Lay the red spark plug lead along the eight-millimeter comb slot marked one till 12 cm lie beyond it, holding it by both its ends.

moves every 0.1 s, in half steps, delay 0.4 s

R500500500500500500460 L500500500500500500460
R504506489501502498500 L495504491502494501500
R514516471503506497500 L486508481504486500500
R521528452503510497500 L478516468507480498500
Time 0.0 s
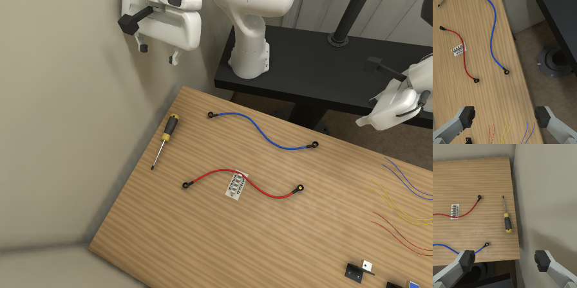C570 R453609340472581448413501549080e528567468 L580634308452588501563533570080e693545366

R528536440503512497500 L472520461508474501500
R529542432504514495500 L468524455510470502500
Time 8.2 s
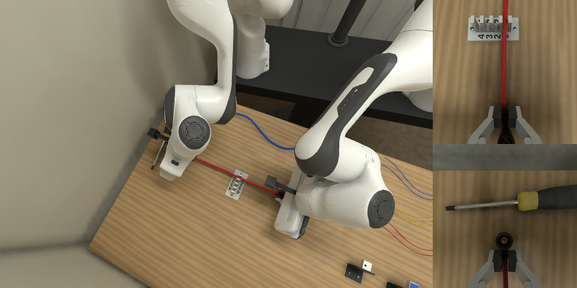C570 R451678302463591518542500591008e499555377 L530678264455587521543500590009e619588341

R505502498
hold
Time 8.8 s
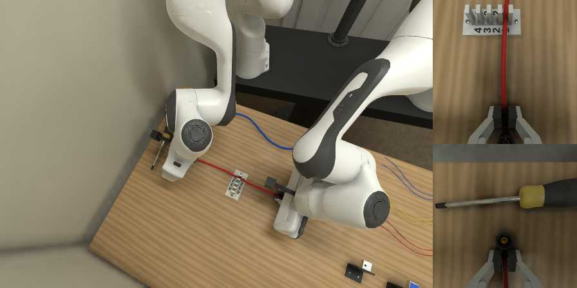C570 R451680301463591517542500591008e499556376 L530680264455587521543500590009e618590342

R503500499500500500540 L500500500500500500540
R500500500500500500540 L500498500500500500540
R500498500500500500533 L500498500500500500529
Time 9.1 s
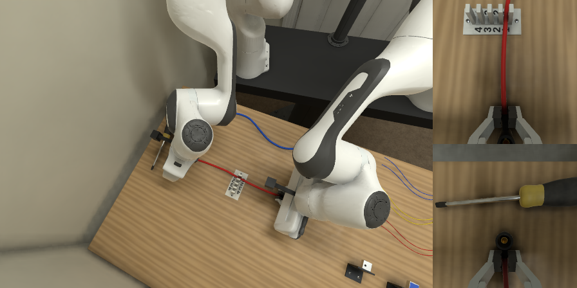C570 R451680301463591517542500591008e499556375 L530680264455587521543500591009e618590342

R500496500 L500496500
R500490500 L500490500
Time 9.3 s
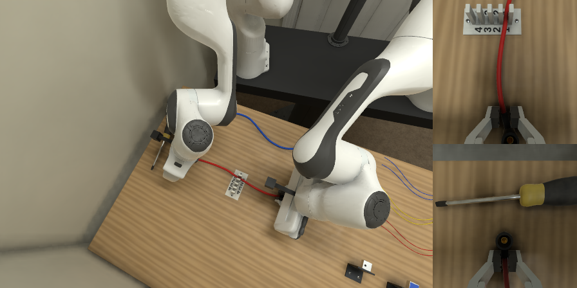C570 R452680301463591517542500591031e499556375 L530680264455587521543500591036e618590342

R502480501 L500478500
R503460503 L503460503
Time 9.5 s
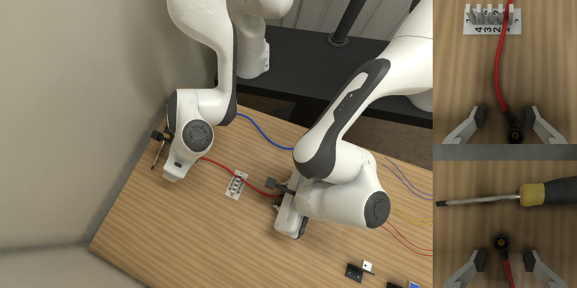C570 R452680301463591517542500591048e499556376 L530680264455587521542500591049e618590342

R504442506 L507442505
R506428511 L512428509
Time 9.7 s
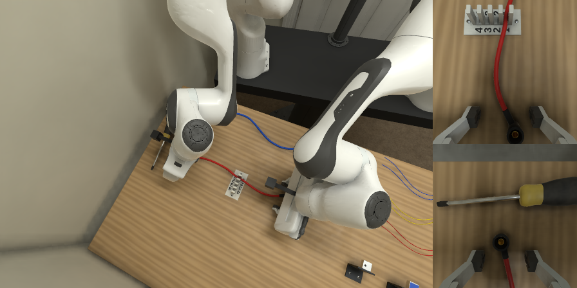C570 R452679301463591517542500591064e499555376 L530679264455587521542500591065e619589342

R510424517 L518426509
R513430520 L521432513e524460520
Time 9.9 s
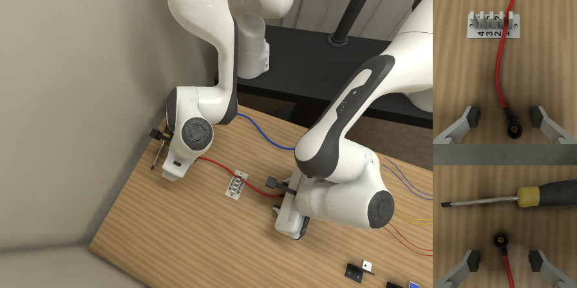C570 R452675302463591517542500591064e501554379 L531675264455587521542500591065e620587342

R512442518 L518442514
R509460514 L515458510
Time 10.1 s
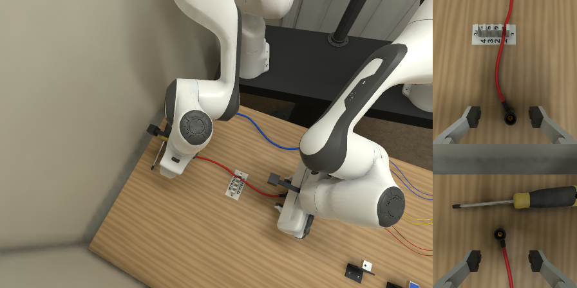C570 R453668303463591517542500591064e503551384 L532667265455587521542500591065e622582344

R506474511 L510474506
R504488506 L505490504
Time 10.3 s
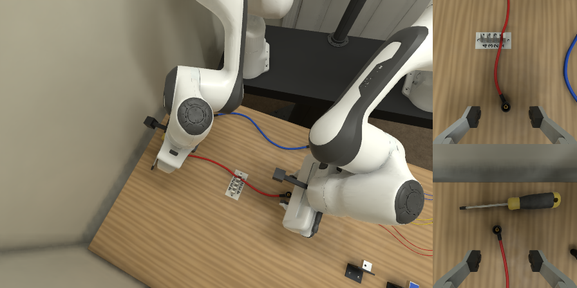C570 R454659305463591517542500591064e507548390 L534659266454587521542500591065e625577346

hold
L501500498
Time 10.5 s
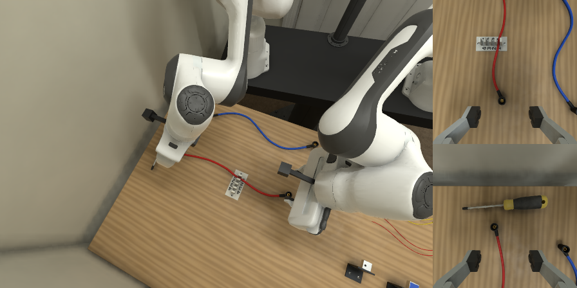C570 R455655307463591517542500591064e509547394 L536654268454587521542500591065e628574348

hold
hold
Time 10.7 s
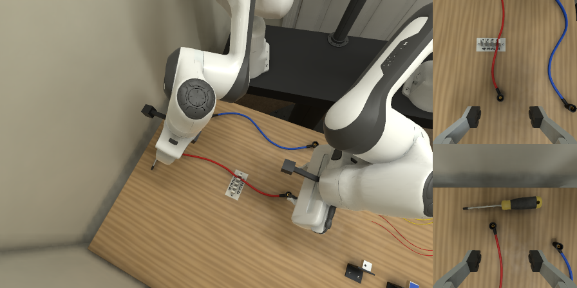C570 R456653308463591517542500591064e510547396 L537653268455587521542500591065e629573348

hold
hold
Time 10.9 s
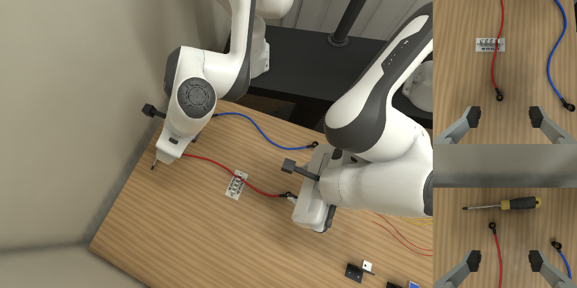C570 R456653308463591517542500591064e510547396 L537653268455587521542500591065e629573348

hold
hold
